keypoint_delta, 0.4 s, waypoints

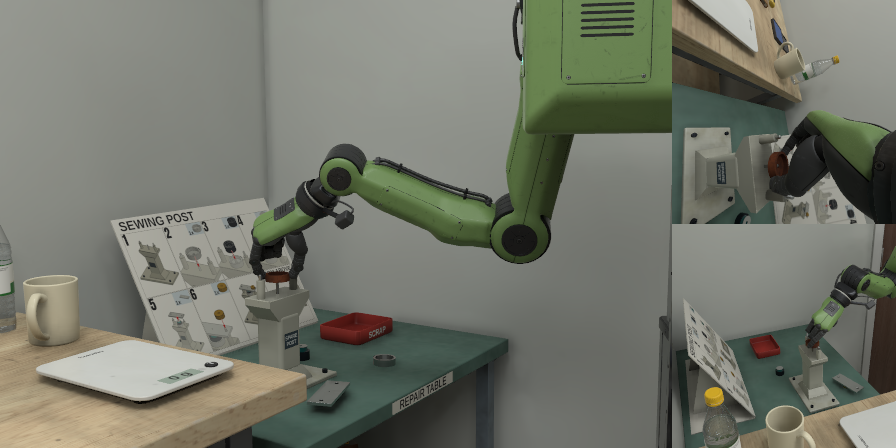R -104 287 1437, -5 87 49, -100 -2 -8, 22, tips 15 20 125, 15 71 126, 6 44 66, -10 41 59. Base. Camera 1265, 0 14 99, 100 2 0

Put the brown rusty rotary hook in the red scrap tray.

R502460518495499497526499504t500511498i501489497m500500498r500502499 B500500500
